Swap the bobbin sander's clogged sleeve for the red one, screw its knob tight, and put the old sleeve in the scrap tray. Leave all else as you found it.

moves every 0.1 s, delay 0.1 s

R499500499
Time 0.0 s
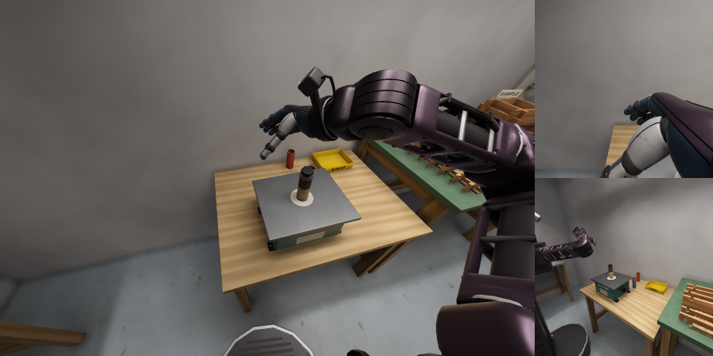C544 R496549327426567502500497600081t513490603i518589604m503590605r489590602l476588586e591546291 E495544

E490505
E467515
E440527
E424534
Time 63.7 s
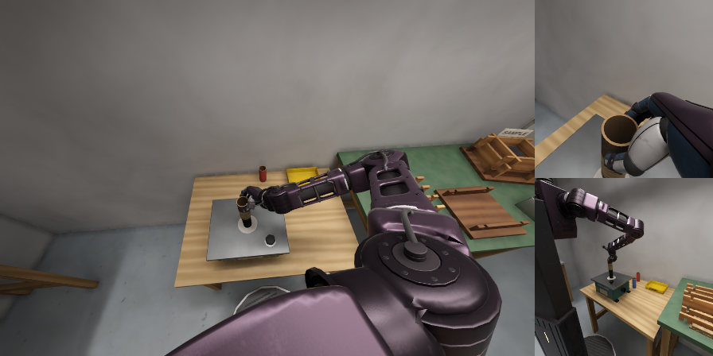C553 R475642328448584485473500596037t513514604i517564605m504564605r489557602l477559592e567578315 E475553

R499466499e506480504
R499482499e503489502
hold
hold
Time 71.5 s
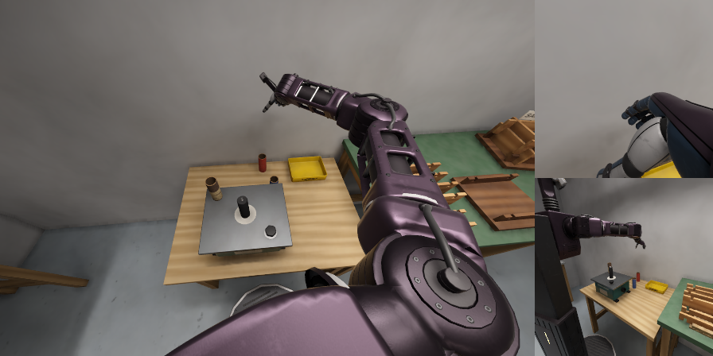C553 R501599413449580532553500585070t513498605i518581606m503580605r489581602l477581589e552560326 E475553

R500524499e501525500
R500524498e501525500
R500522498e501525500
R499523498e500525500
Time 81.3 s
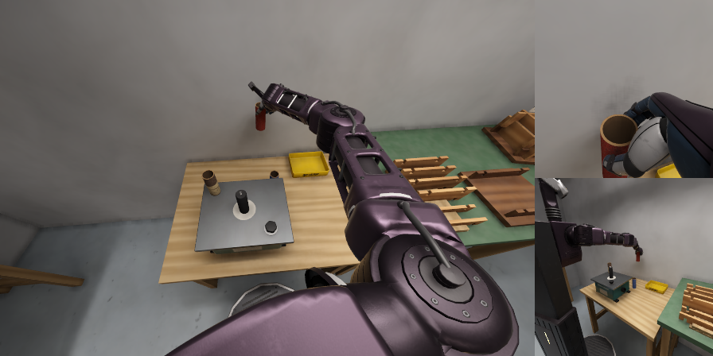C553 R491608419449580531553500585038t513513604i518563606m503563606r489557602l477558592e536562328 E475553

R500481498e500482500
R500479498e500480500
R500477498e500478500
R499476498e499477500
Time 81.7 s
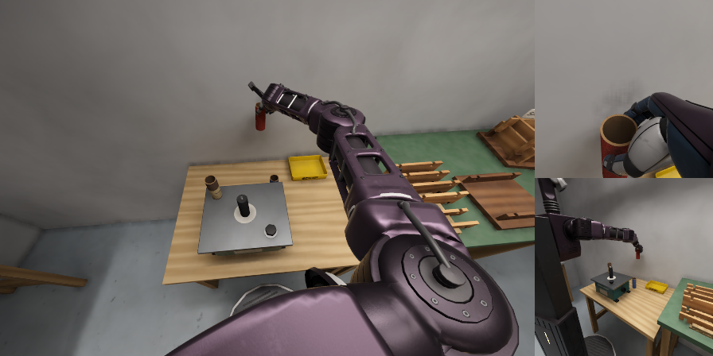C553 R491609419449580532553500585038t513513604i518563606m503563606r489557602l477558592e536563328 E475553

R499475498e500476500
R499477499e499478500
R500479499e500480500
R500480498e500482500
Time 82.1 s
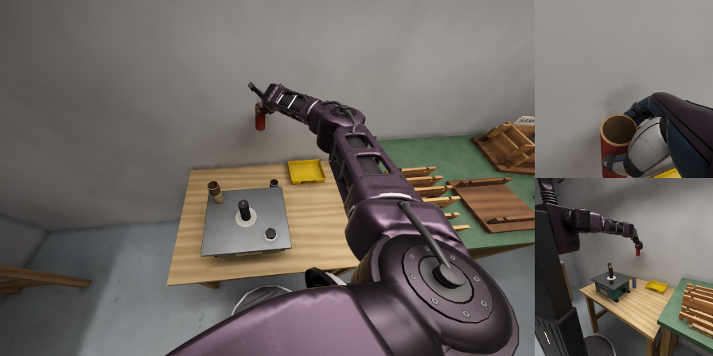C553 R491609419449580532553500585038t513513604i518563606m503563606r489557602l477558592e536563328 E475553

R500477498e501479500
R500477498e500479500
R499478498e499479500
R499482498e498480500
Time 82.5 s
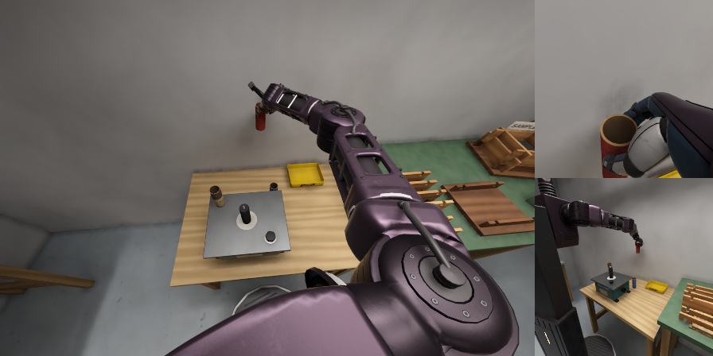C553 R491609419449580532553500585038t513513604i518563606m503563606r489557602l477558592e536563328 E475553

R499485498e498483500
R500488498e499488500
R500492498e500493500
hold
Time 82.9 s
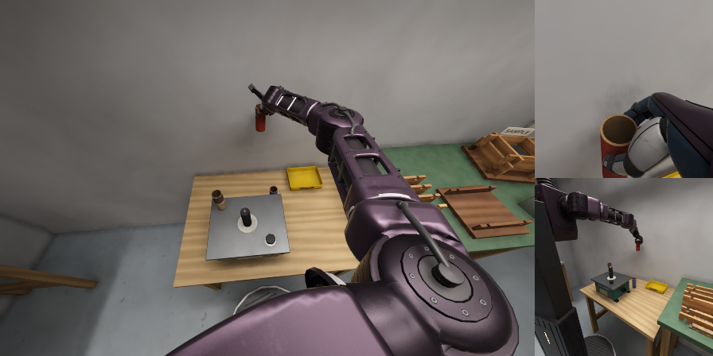C553 R491611419449580531553500585038t513513604i518563606m503563606r489557602l477558592e536565328 E475553

R499497499
hold
hold
hold
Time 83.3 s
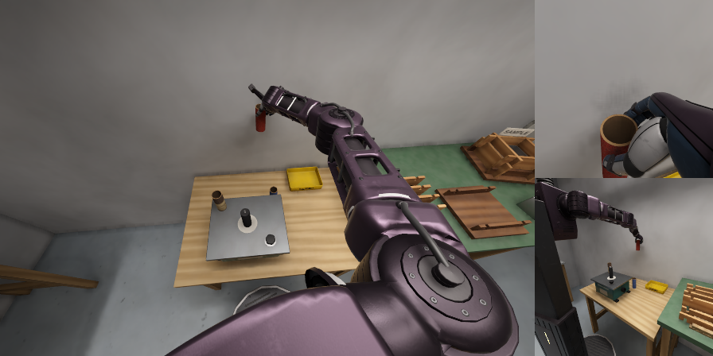C553 R491610419449580532553500585038t513513604i518563606m503563606r489557602l477558592e536565328 E475553

R496504477500494500500
R493510456500487500500
R493514443500484500500
R492514442500483500500
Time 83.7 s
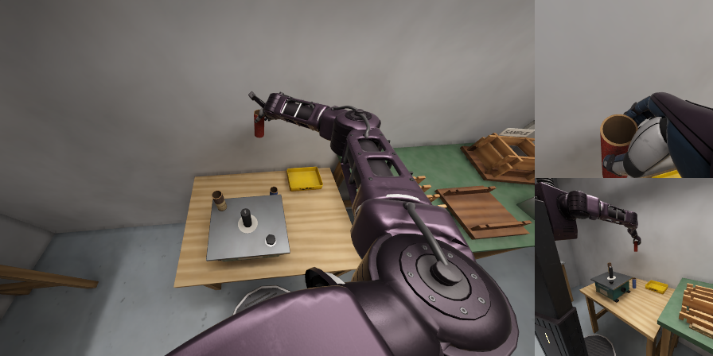C553 R489614406446580525542500591038t513513604i518563606m503563606r489557602l477558592e549566325 E475553

R490515442500483499500e534504489
R489516442500483499500e529504489
R489515443500483499500e526503489
R490516443499482500500
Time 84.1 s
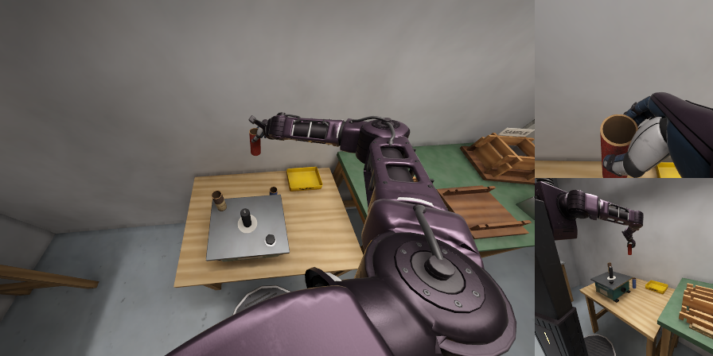C553 R485620384443581513520499598038t513513604i518563606m503563606r489557602l477558592e561568321 E475553

R491515442499482500500
R491516442499483500500i499493498m501494498
R490515443500483499500
R489515444500483499500
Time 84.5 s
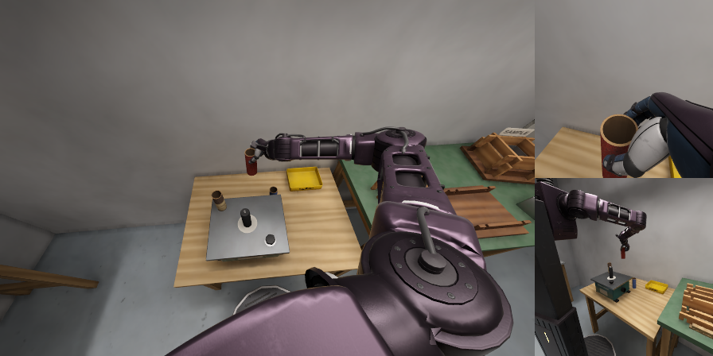C553 R481627359442581498494499600038t513512604i517563605m504563605r489557602l477558592e568571317 E475553

R490512446500484499500e509505493
R491510449499486500500e506503495
R492507454499489500500
R493506459499493500500
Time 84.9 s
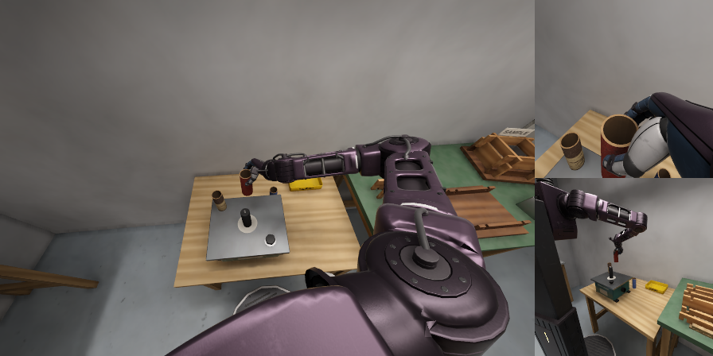C553 R478631342443582488479499598038t513512604i517563605m504563605r489557602l477558592e571573314 E475553

R493504461500494500500
R493503465500495500500
R495502476
hold
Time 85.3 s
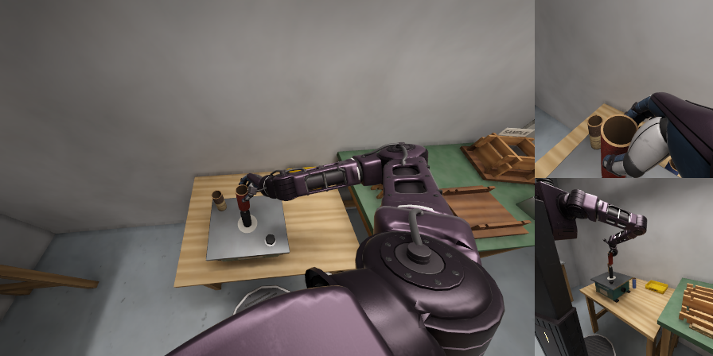C553 R475632329444582485472499596038t513512604i517563605m504563605r489557602l477558592e571577313 E475553

R499500498
hold
hold
R499508499500500498500
R498517500500500497500
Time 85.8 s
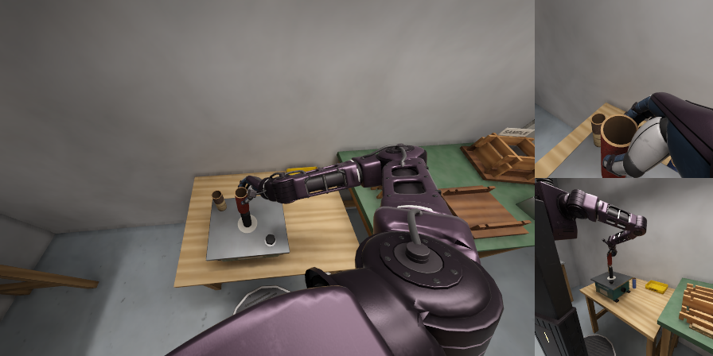C553 R475632328444582485472499596038t513512604i517563605m504563605r489557602l477558592e571578313 E475553

R498521500500500497500
R499519500
R500518499e496507499
R499520498
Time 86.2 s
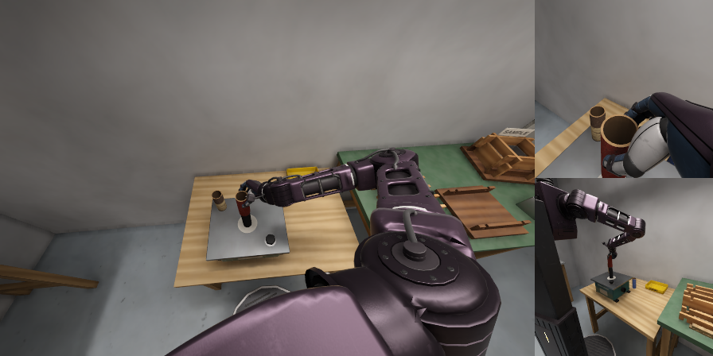C553 R475640329447583484472500596038t513512604i517563605m504563605r489557602l477558592e568581312 E475553

R499526499
R500533499
R500537499t499513498i500494499
R499537499
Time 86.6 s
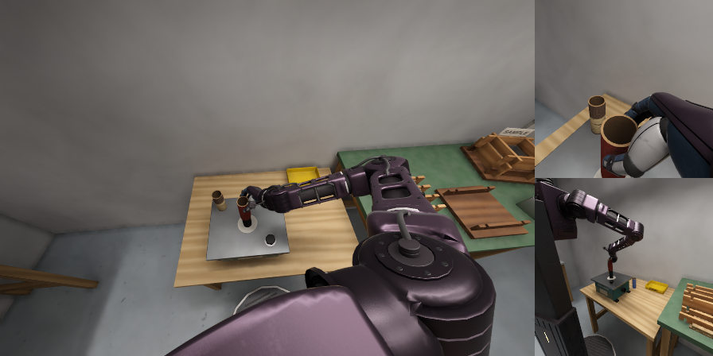C553 R475651329447583484472500596038t513512604i517563605m504563605r489556602l477558592e566588310 E475553

R499536500e490519493
R499534500
R500527500
R500519500
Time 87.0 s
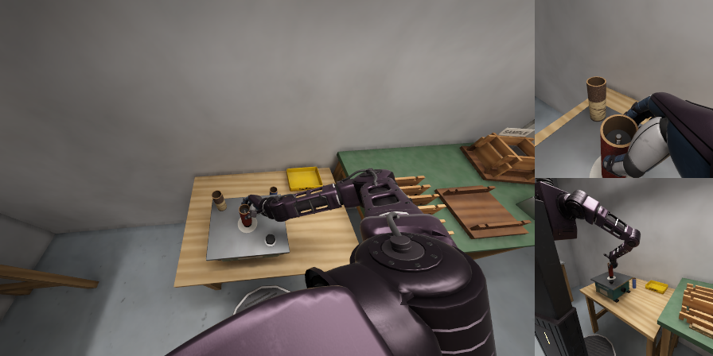C553 R475665329447583484472500596038t513512604i518563605m504562605r489556602l477558592e562596307 E475553

R500510500
hold
hold
hold
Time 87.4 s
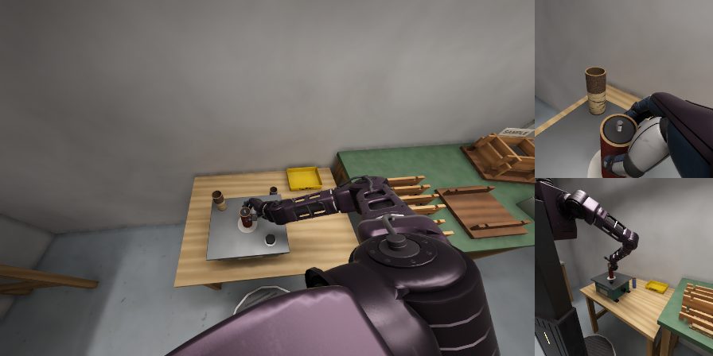C553 R475669329447583484472500596038t513512604i518563605m504562605r489556602l477558592e562597307 E475553

Rt500507500i500497500m500498500
Rt500501500i500500501m500500501
R499502500500501499500t500498500i500502500m500502500r500502500l500502500
Rt500496500i500504500m500504500r500505500l500505500
R499500499500501500500t500491499i500511499m500512499r500514500l500514500
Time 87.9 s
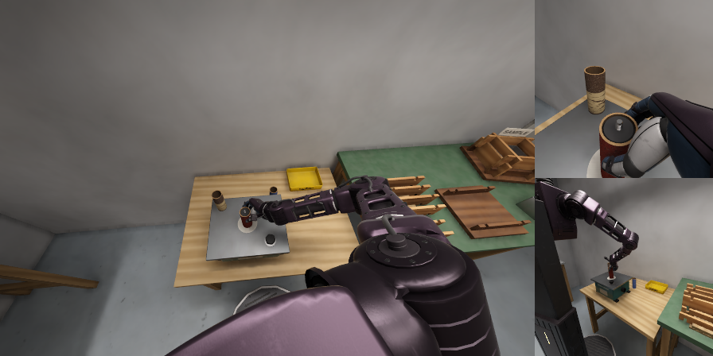C553 R475669329447583485473501596043t513509605i518565605m504564605r489558602l477560592e561597306 E475553

R500497499t499488500i500513500m500514500r500520500l499518499
R507487501500499499500t499493500m499510500l500514498
R514477503501498499500t499498500i500504500
R519473502502497498500l501502499
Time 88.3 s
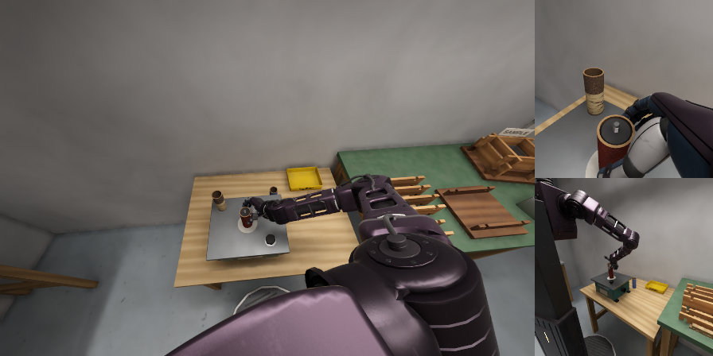C553 R478665330448584485472500596065t512500604i518577605m504578605r489578603l477577591e565594307 E475553

R520477497502495497500
R518485492504492494500e515477505
R515493488506489491500e510481505
R513501484507487489500
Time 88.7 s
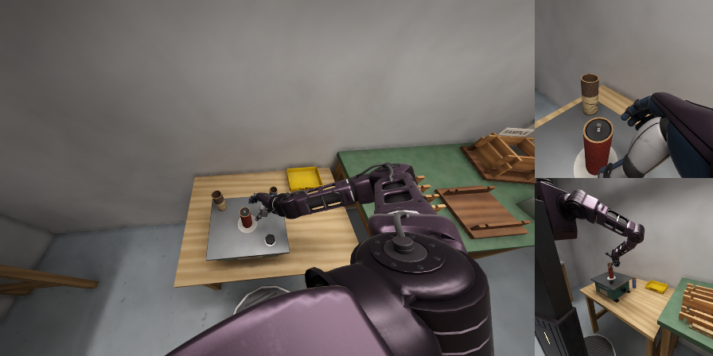C553 R486659327458589485461497592065t512501604i518577605m503578605r489578602l477577591e571586309 E475553

R513505480507486489500
R513507479507486489500
R513508479507487489500
R513508478507487489500
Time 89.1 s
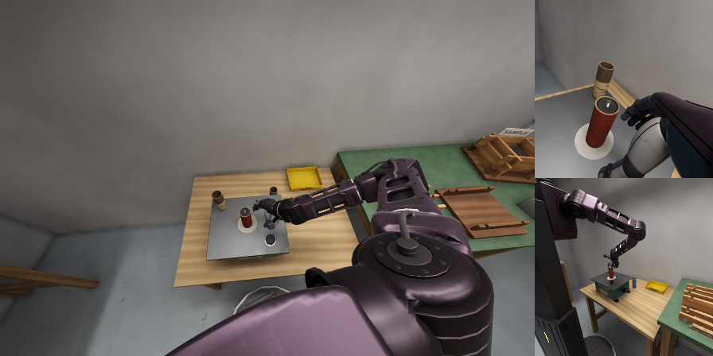C553 R492661320472595487446496584065t512501604i518577605m503578605r489578602l477577591e572584309 E475553

R513508479507487489500
R512508479507486489500
R512510480507487489500
R510514483507488490500e495503502
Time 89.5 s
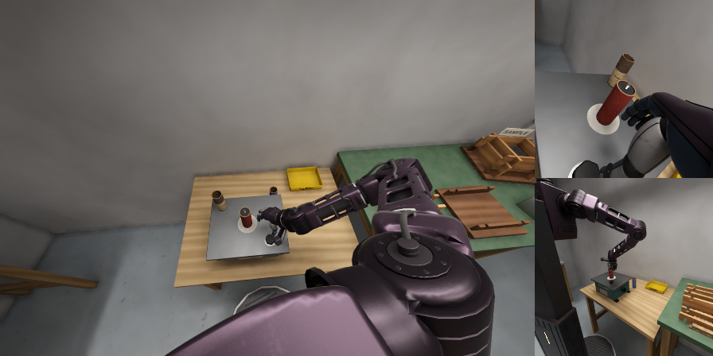C553 R498665312488599493431497572065t512501604i518577605m503578605r489578602l477577591e573584308 E475553

R507519486506490491500
R503525492505492493500
R501527496503494495500
R499519499502496497500
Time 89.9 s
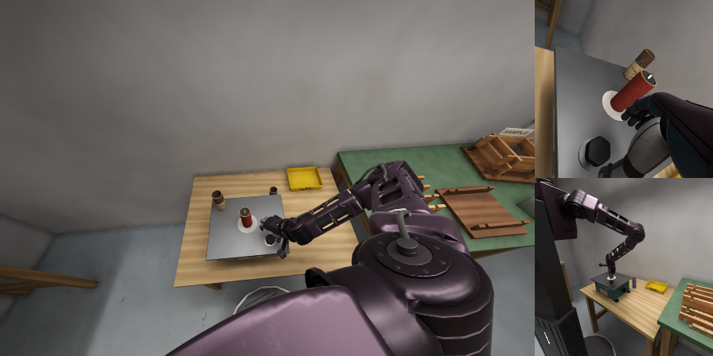C553 R500674308499600500423499564065t512501604i518577605m503578605r489578602l477577591e569588308 E475553

hold
hold
hold
R500511499500502500500t500506500i500494500m500495500r500496500l500497501
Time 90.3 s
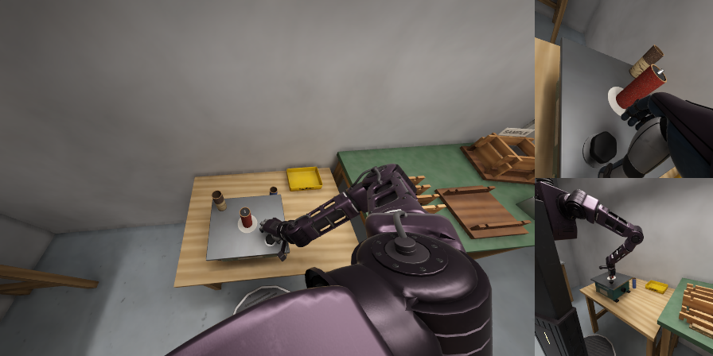C553 R500676308500600500422500562065t512501604i518577605m503578605r489578602l477577591e568589308 E475553

R500522499500504500500
R500525499m500495500r500496500
R499520500t500504500i500498500m500499500r500497500l499500500e492511497
R499511499t501509500i500495500m500498500
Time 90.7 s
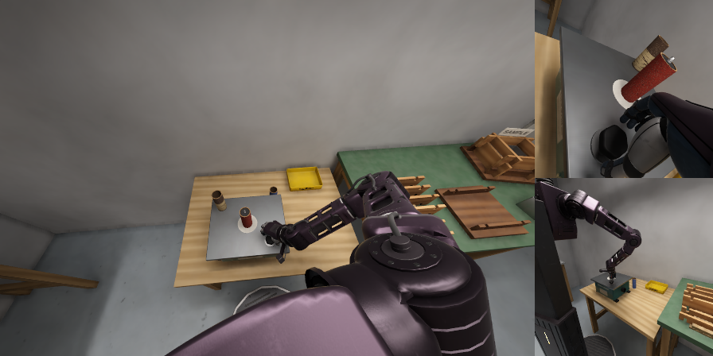C553 R500684308500600500424500565053t512507604i518572605m503573605r489574602l478573592e566594306 E475553

Rt500501500i499500500m500499500l499502499
Rt500498500i500501500
R499500500l500502499
hold
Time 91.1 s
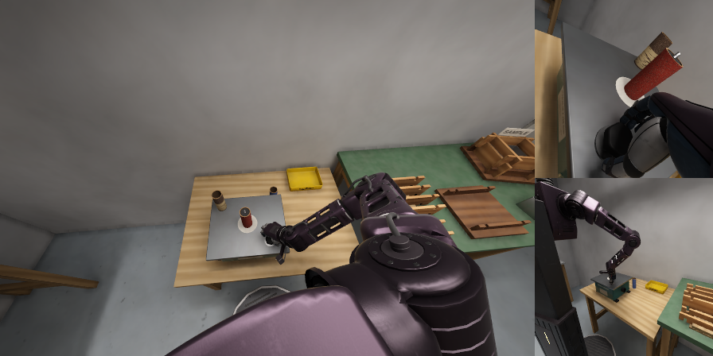C553 R500685308500600500424500565051t512508604i518571605m503572605r489573602l477572593e565595306 E475553

hold
Rt500512500i500488500m500488500r500488500l499493499
hold
Rt500501500i500498500m500498500r500493500l499495499
Rt501510498i500496499m500500499r500497500l500497499
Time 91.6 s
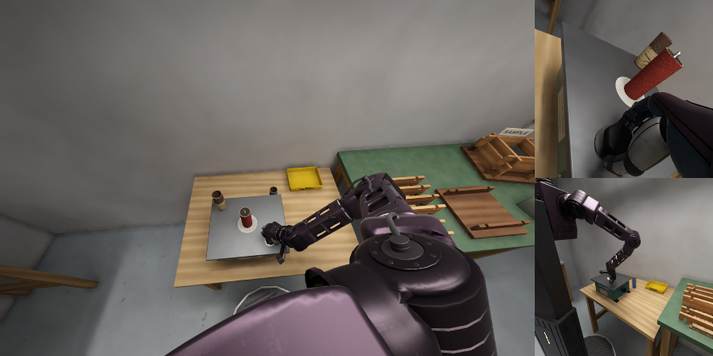C553 R500686309500600500424500565037t512514605i518564606m503563606r489562603l477564592e565595306 E475553

Rt502525493i499488497m500497498
Rt504536487i499481495m500491497
R500494499t504533488i499480495
R500483499t504533488i499476494m501488497r500497500l500497500
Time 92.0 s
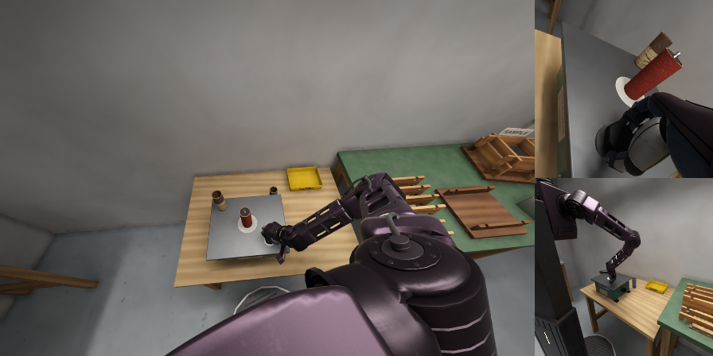C553 R500685308500600500424500565034t512518604i518565605m503564605r489561603l477562592e565594306 E475553

R499469500
R499458500
R499452500t504533487e514472508
R499450499e514470508
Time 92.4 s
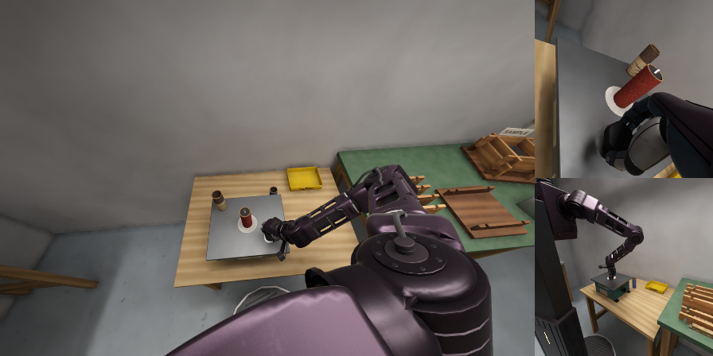C553 R500670309500600500424500565034t512518604i517565605m503563605r489558603l477559592e570586309 E475553

R495452502t503532488i500477494m500490497e509472508
R488457508
R478466516
R469480523t504530489i498479494
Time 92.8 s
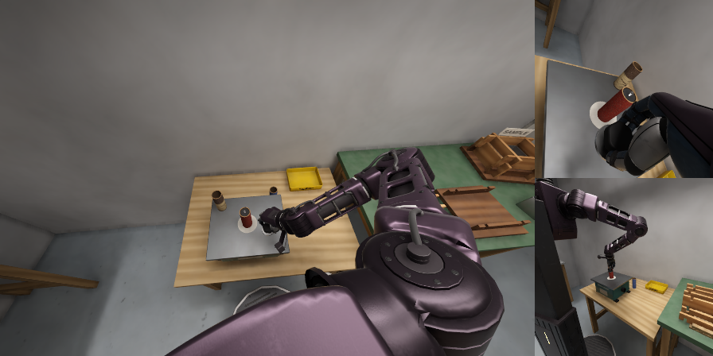C553 R496653312500600500424500565034t511518604i519565605m503563605r490558603l477559592e571577313 E475553

R464493526t504529490i498479495
R462500527
R463502527m501491498e466499516
R464502527e465497515
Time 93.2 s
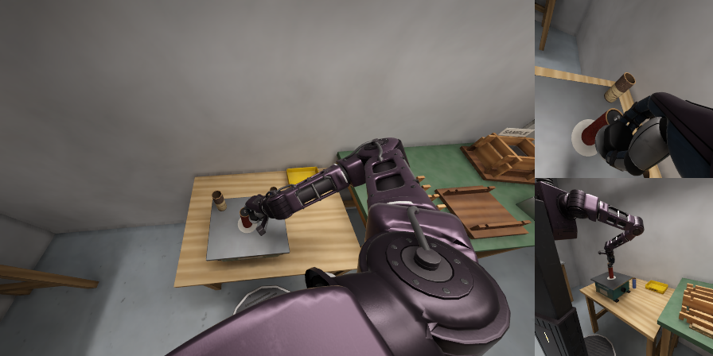C553 R482652322500600500424500565034t512518604i518565605m503563605r489558603l477559592e559577319 E475553

R472501521
R484500511t503528491i499479495
hold
hold
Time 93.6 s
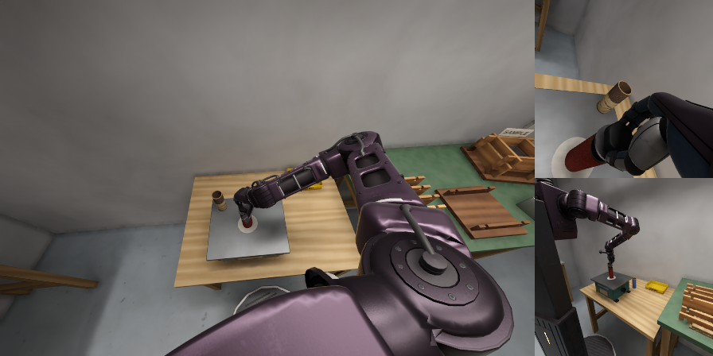C553 R475653328500600500424500565034t512518604i518565605m503563605r490558603l477559592e552576322 E475553

R500500498t504527491i499480495
hold
Re493490505
Rt503528491i500480495e486479510
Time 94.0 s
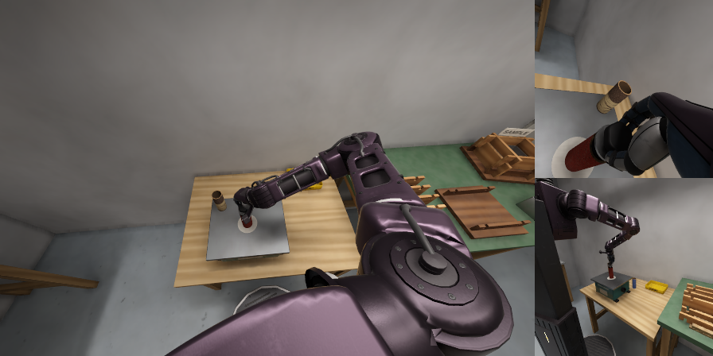C553 R475653328500600500424500565034t513518604i517565605m503563605r490558603l477559592e551575323 E475553

Re481471513
Re477474511
Re475472510
Re473473508
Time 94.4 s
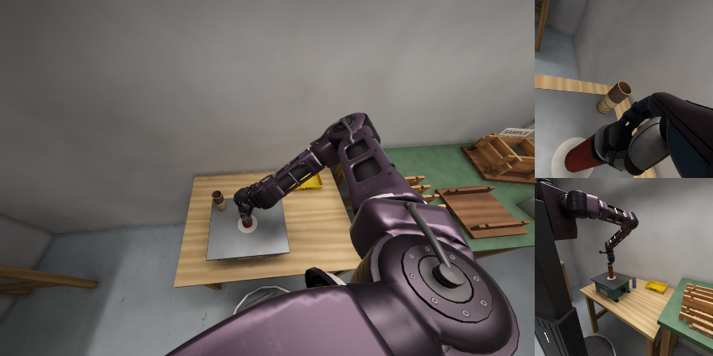C553 R475653328500600500424500565034t513518604i518565605m503563605r490558603l477559592e542565327 E475553

Re471475506
Re475479504
hold
Rt502527491
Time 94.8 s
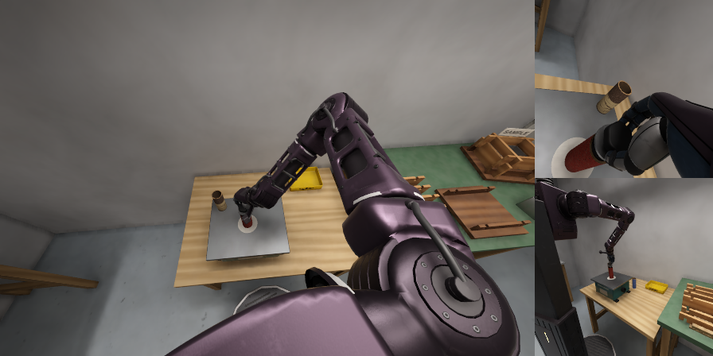C553 R475653328500600500424500565034t513518604i518565605m503563605r490558603l477559592e534557329 E475553

hold
hold
hold
R499499498500479500500e516501499
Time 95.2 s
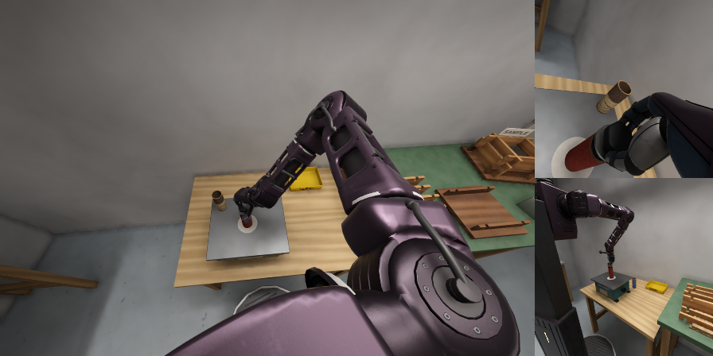C553 R475653328500600500424500565034t512518604i518565605m503563605r489558603l477559592e533557329 E475553

R499499499500457500500
R501499500500444500500
R501499499500442500500
R500499499500442500500
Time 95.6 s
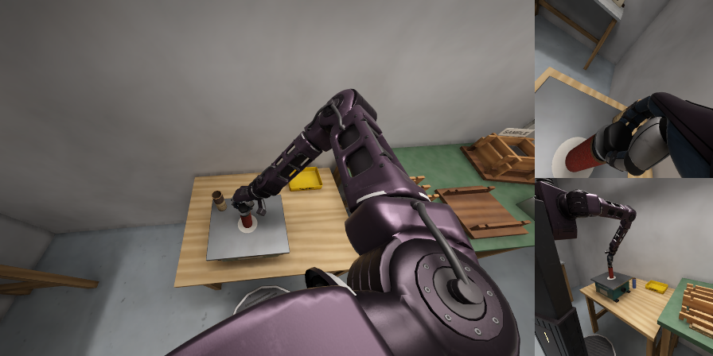C553 R475653328500600500400500506034t512518604i518565605m503563605r489558603l477559592e537556329 E475553

R499499499500442500500
R499499499500443500500e490520499
R499499498500443500500e489529497
R502500500501443499500
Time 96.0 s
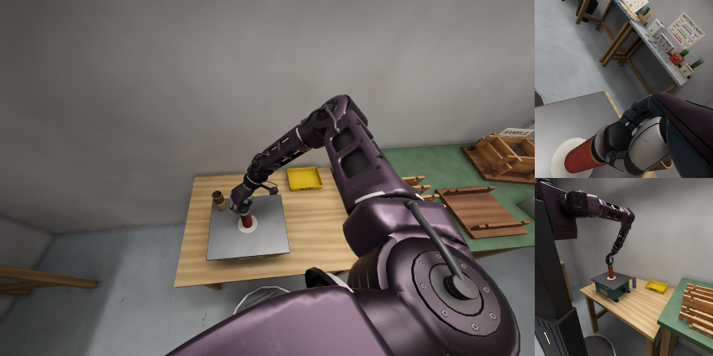C553 R475652328499600500425499433034t512518604i518565605m503563605r489558603l477559592e534562328 E475553

R502500500501444499500
R499500499500444500500
R498499498500443500500
R498499498500443500500
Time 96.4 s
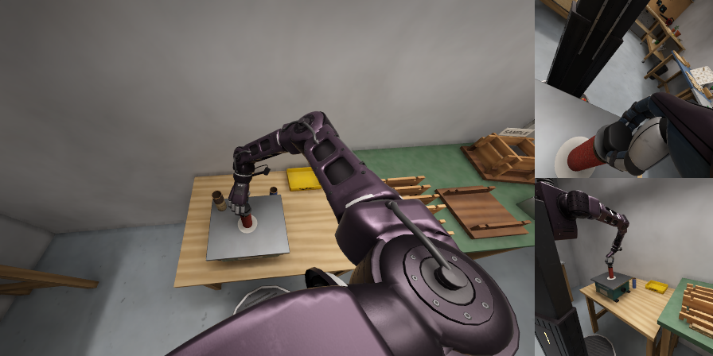C553 R476653328499600500493500400034t512518604i518565605m503563605r489558603l477559592e519568326 E475553

R499499498500443499500
R499499498500443499500e457495488
R499499498501443500500e460486489
R499499499501442500500
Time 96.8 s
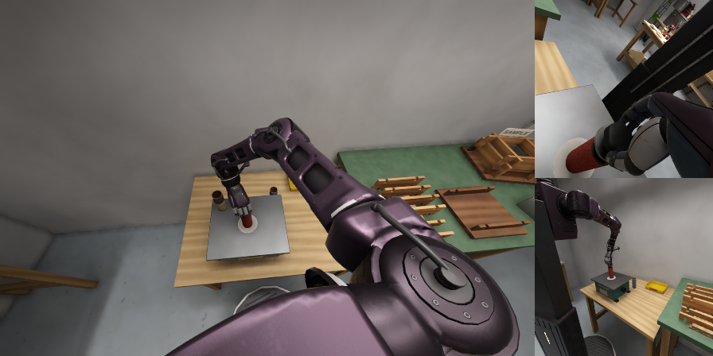C553 R476653328500600500564500423034t512518604i518565605m503563605r489558603l477559592e503567322 E475553

R500499498501442500500
R500499498500443499500
R500499499500443500500e482480494
R500499499500443500500e489483497
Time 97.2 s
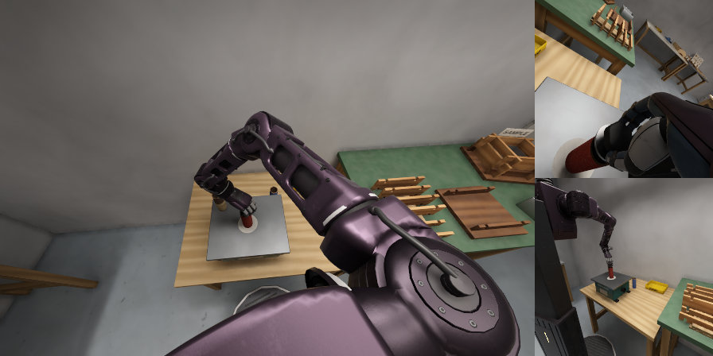C553 R476653328500600500600500491034t512518604i518565605m503563605r489558603l477559592e495560319 E475553

R500499498500443500500e499486501
R500499498500444500500e506490504
R500499499500444500500t504527491e513494507
R500499499501444500500e523500511
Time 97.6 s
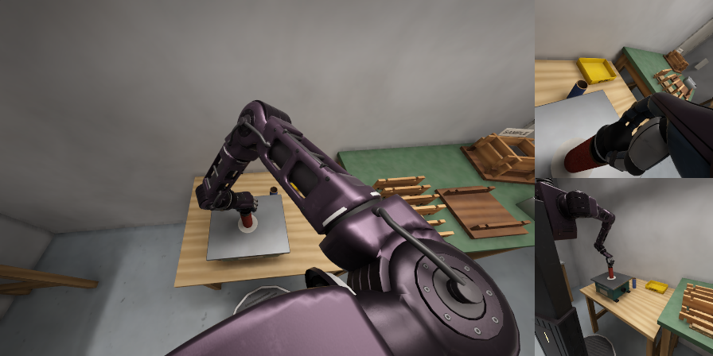C553 R476653328500600499577500564034t512518604i518565605m503563605r489558603l477559592e497556321 E475553

R499500498500444501500e533505514
R499500498500444501500e545510516
R500499499501444501500e544504514
R501500500501443501500e548502512
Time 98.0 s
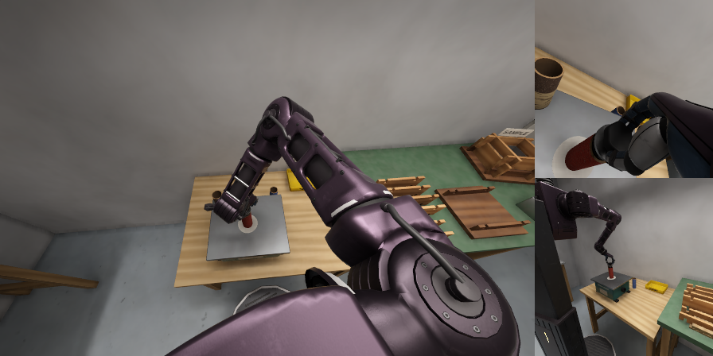C553 R476653328500600499510500600034t513518604i518565605m503563605r489558603l477559592e511558326 E475553

R500500499500447500500e552505509
R500502499500465500500e543511505
R500504500501486501500
R499505500e512510500
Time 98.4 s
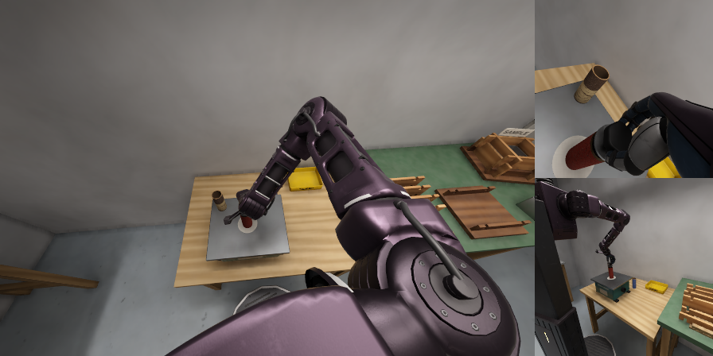C553 R475653328500600500460500592034t513518604i518565605m503563605r489558603l477559592e525561328 E475553

R499504500e509510499
R500504500e509510499
R500504500500501500500e508509499
R500504499500506500500e506513498
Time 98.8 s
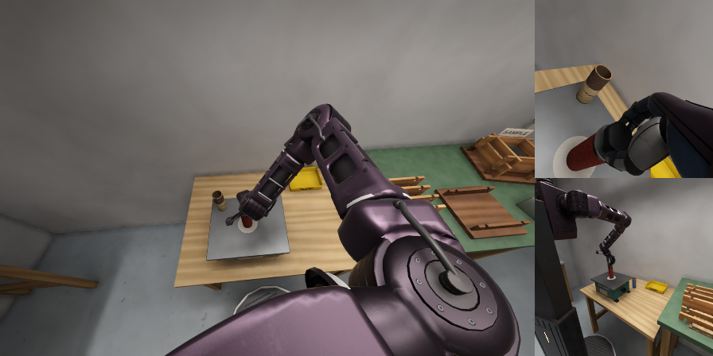C553 R476655328500600500460500592034t513517604i518564605m503563605r489558603l477559592e529565328 E475553

R499501500500512500500e502512498
R499501500500520500500
R499501500500527500500
R499501500500535500500e481511496
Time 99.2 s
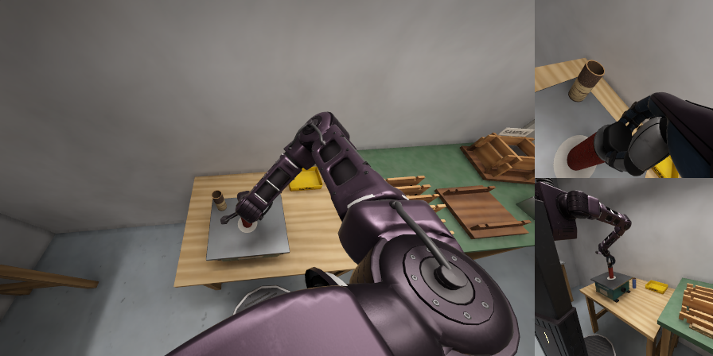C553 R475655328500600500488500599034t512517604i519564605m503562605r489558603l477559592e527569327 E475553

R499501500500542500500e461497496
R499501500500549499500e444483494
R499501500500555499500e443480491
R499501500500559499500e452488488
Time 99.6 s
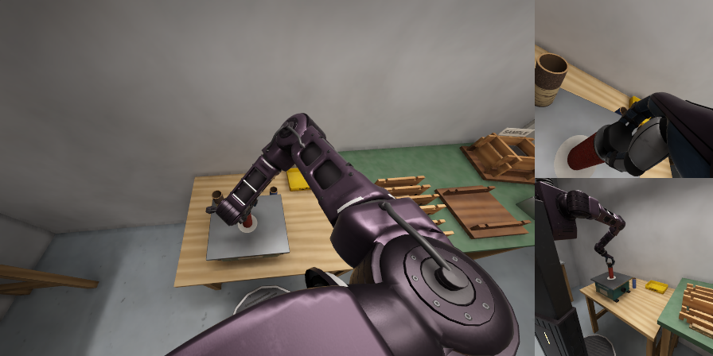C553 R475655328500600500543500590034t512517604i519564605m503562605r489558603l477559592e510566325 E475553

R500501500500560500500e464495488
R500501500500559500500e475500490
R500501500500559500500t505529490e480502491
R500501500500558499500e487506493
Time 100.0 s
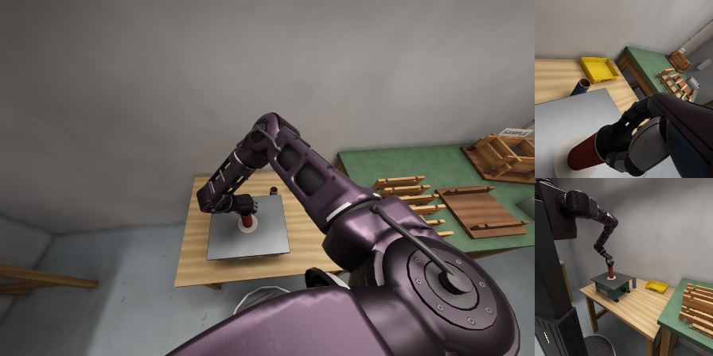C553 R475655328499600500595501532034t512517604i519563605m503562605r489558603l477559592e499564321 E475553

R500501501500559499500e491507494
R500501500500559500500e497508497
R501501500500559500500e503508500
R501501500500559500500
